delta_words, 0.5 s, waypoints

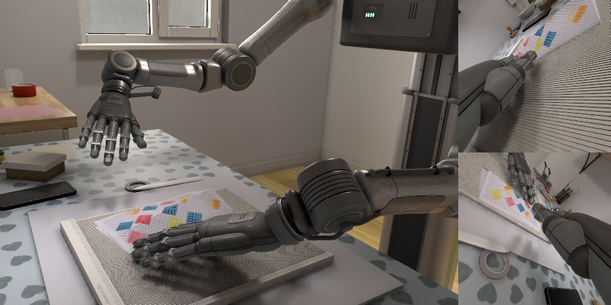R -241 300 839, -10 96 -26, 24 -23 -94, 34, tips 66 124 88, 32 171 115, 5 179 126, -21 172 116, -47 146 101. L -15 389 531, -24 97 3, 92 24 -31, 38, tips 66 -124 89, 32 -173 113, 6 -186 117, -21 -173 115, -48 -147 101. Camera 1106, 1 30 95, 100 -3 0

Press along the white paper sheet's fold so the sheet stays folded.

R right 0 tipaway 0t500500500i501499501m500503495r500500500l500500499 L right 1 up 21 near 1 tipright 1 close 5t500500500i500504504m499508509r500501501l500501500
